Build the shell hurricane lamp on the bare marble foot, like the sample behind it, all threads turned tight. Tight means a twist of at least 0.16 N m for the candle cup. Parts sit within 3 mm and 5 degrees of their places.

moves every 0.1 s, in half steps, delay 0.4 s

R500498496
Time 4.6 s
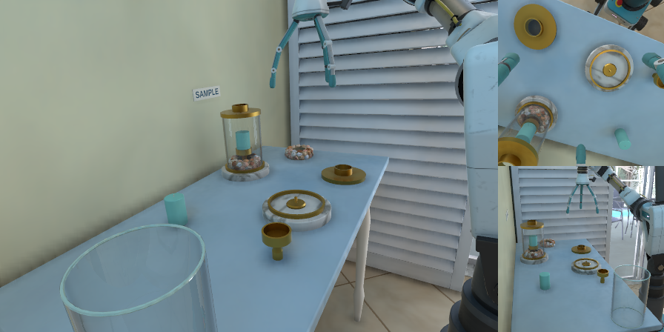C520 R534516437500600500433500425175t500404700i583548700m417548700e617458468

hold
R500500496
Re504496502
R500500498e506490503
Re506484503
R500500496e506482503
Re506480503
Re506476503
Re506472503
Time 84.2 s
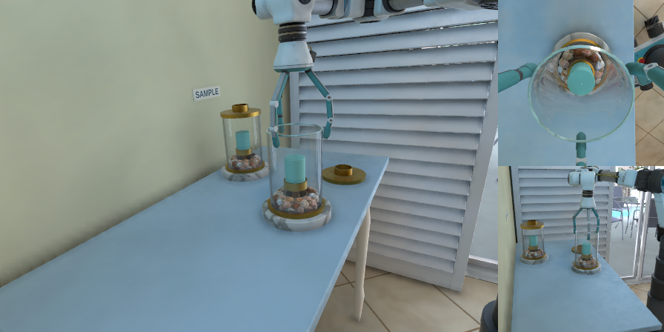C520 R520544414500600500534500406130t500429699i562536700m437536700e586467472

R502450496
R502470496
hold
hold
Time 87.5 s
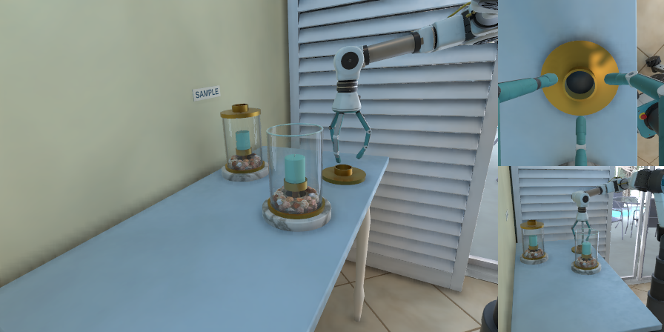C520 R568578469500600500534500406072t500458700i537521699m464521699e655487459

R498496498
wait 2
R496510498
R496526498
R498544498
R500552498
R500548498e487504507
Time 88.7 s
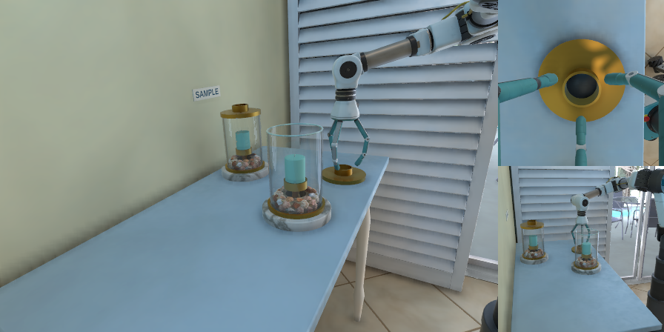C520 R568585469500600500534500406072t500458700i537521699m464521699e653486460

hold
Rt500503500i498499500m502499500
Rt500509500i493496500m507496500
Rt500512500i490494500m510494500
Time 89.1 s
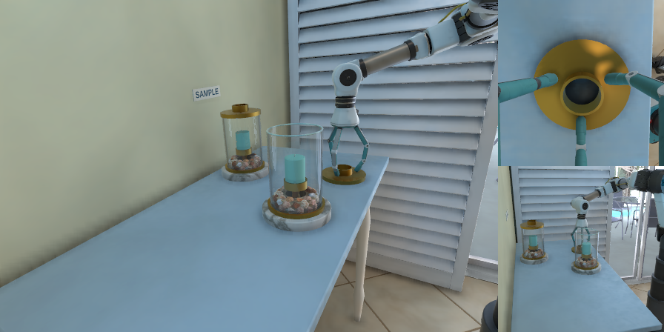C520 R568589469500600500534500406072t500458700i537521699m464521699e651486461

Rt500512500i490494500m510494500
Rt500505500i490494500m509494500
Rt500508498i491494498m509495498
Rt500516495i480488494m519489494
Rt500524492i471484489m528484489
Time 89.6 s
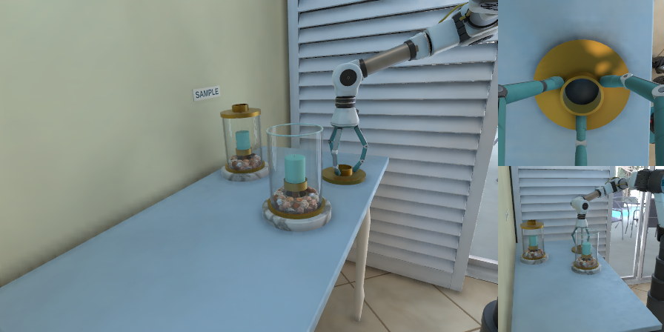C520 R568589469500600500534500406054t500467700i530517699m471517699e652486461

Rt500523493i472484490
Rt500522494
R500492496
R498474496t500521494
R497450494
R488418483e513502493
R479390468e506502497
R469374454e491498505
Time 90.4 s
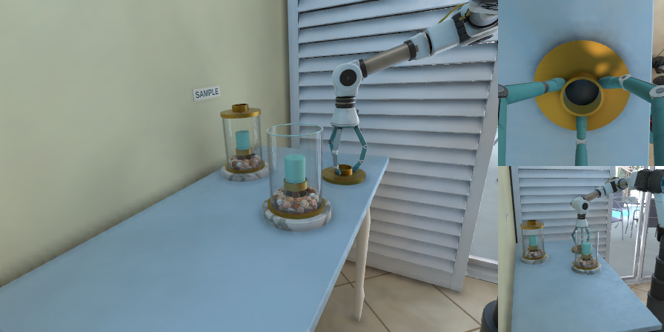C520 R568589469500600500534500406050t500470699i528517699m473517699e651486461

R463370448e476492514
R458370443e466490521
R456370443e453488525
R456370443e445484528
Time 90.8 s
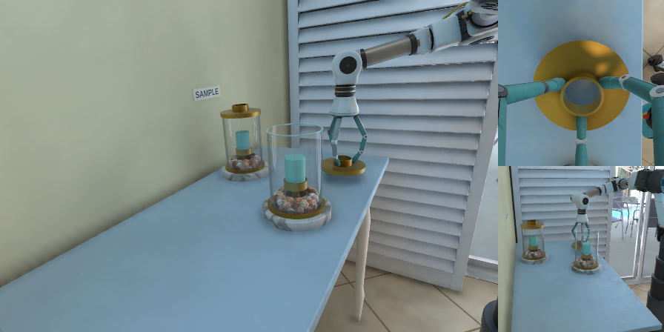C520 R566578467500600500534501406050t500470699i528517699m473517699e653486460

R454372443e434478531
R450374440
R446378436
R439390427
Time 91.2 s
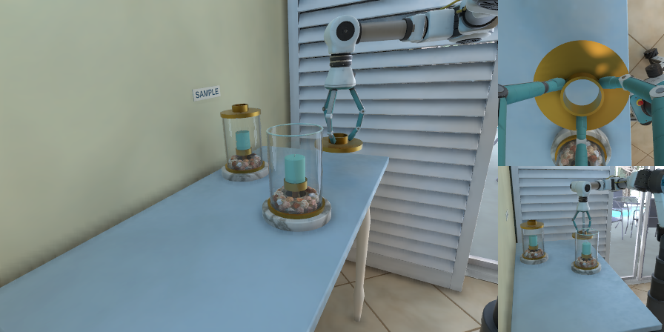C520 R559557459500600501534501406050t500470699i528517699m473517699e648485463

R430404416
R422426405
R417446395
R415468388e369442504
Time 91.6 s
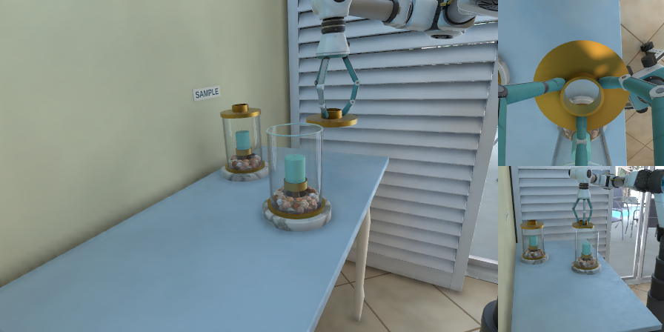C520 R550536449500600501534501406050t500470699i528517699m473517699e635480469

R415486387e372444497
R421508393
R431528406
R455540433
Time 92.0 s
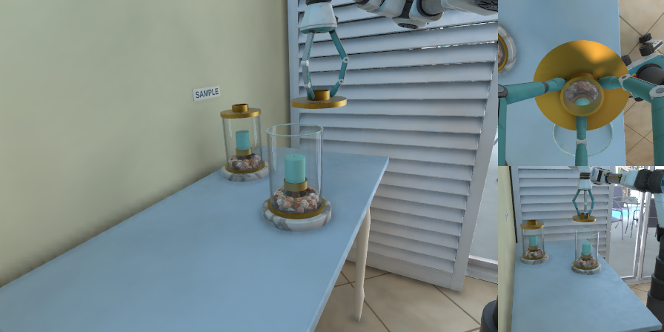C520 R538522435500600501534501406050t500470699i528517699m473517699e613470474

R476540461t500520495i473482490m527482490
R492528483
hold
hold
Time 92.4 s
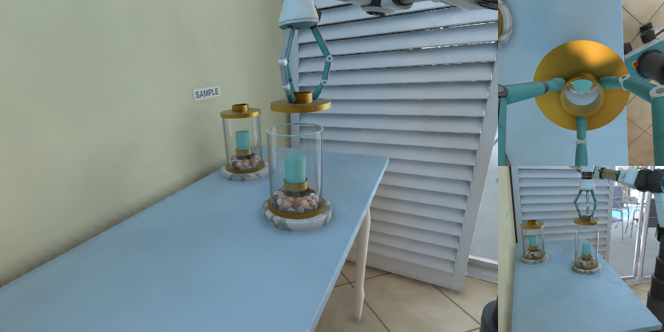C520 R523523418501600501534501406050t500470699i528517699m473517699e590461473

hold
hold
hold
hold
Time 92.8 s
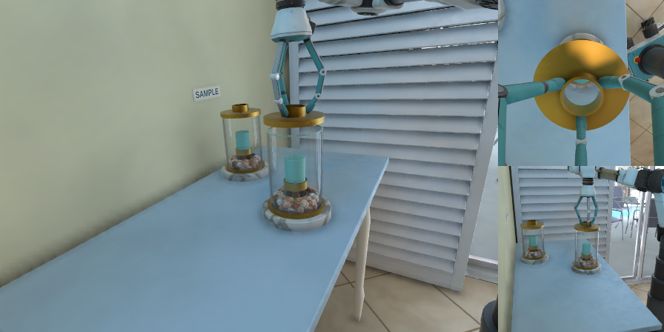C520 R520529413500600501534500406050t500470699i528516699m473516699e585462472

R504496496
hold
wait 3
R504504498
R504512500
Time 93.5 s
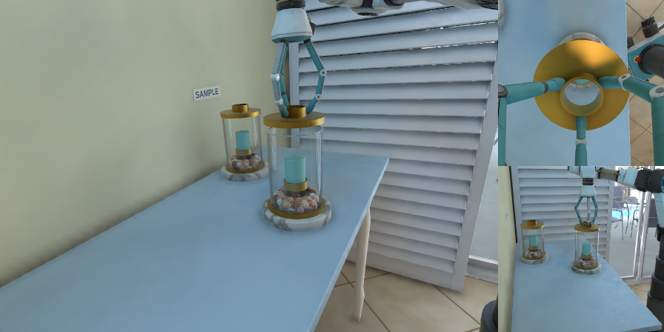C520 R520529413500600500534500406050t500469699i528516699m472516699e585462472

R504522500
R502526500
R502526498
R502524496
hold
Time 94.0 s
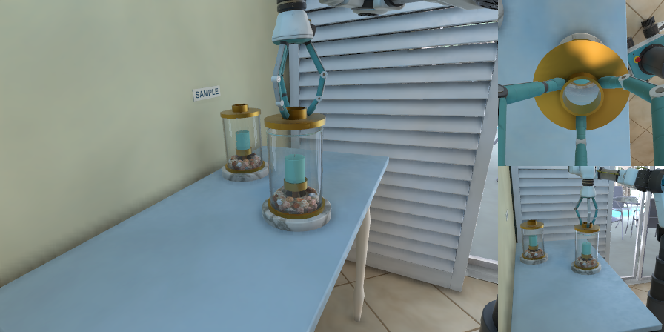C520 R520530414500600500534500406050t500469699i528516699m472516699e586462472

R502506496
hold
hold
Rt500516496i479487493m521487493
